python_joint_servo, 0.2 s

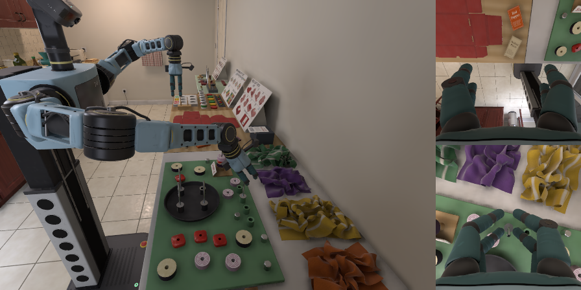R joints 96 40 -111 79 -98 46 -59, 657 -207 985, 49 12 -86, 25 -97 0, 13, tips 19 -14 131, 19 15 131, -19 15 131, -19 -15 131. L joints 143 68 -124 114 113 -98 131, 402 305 1170, 0 0 -100, 0 -100 0, 112, tips 19 66 131, 19 -66 131, -19 -66 131, -19 66 131. Torso joints 759. Base. Camera 455 -787 1444, 13 87 -48, 99 -14 2
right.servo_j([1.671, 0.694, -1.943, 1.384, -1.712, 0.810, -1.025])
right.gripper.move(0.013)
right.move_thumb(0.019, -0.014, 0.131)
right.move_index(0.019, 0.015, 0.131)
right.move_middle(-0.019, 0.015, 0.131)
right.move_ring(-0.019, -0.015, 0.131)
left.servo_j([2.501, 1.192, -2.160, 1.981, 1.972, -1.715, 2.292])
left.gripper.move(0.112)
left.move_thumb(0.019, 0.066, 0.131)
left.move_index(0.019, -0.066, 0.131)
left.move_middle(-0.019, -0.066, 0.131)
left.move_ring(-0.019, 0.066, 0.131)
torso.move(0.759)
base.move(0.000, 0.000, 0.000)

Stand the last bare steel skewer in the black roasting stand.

right.servo_j([1.670, 0.696, -1.943, 1.387, -1.713, 0.808, -1.019])
right.gripper.move(0.004)
right.move_thumb(0.019, -0.008, 0.131)
right.move_index(0.019, 0.010, 0.131)
right.move_middle(-0.019, 0.010, 0.131)
right.move_ring(-0.019, -0.010, 0.131)
